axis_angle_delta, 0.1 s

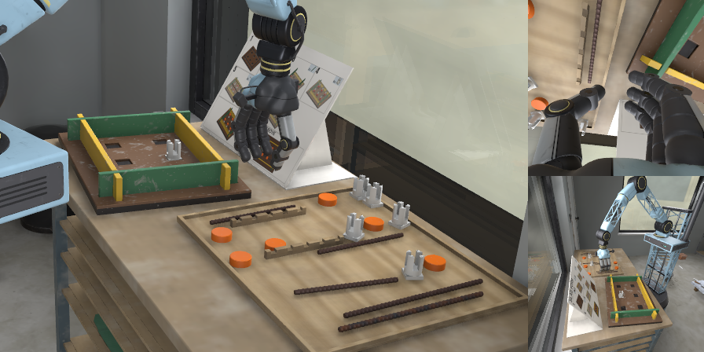R 760 20 912, 2 5 -100, 10 99 5, 37, tips 0 -31 176, 30 29 178, 0 29 178, -30 28 178. Camera -492 -1059 1556, 70 60 -39, 67 -74 6

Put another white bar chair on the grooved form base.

position: 0.2 -5.4 -0.1; rotation: 0.02 0.12 0.99 4.0; gripper: 3.8; thumb: 0.0 -0.1 0.0; index: 0.0 0.0 0.0; middle: 0.0 0.0 -0.1; ring: 0.0 0.0 0.0
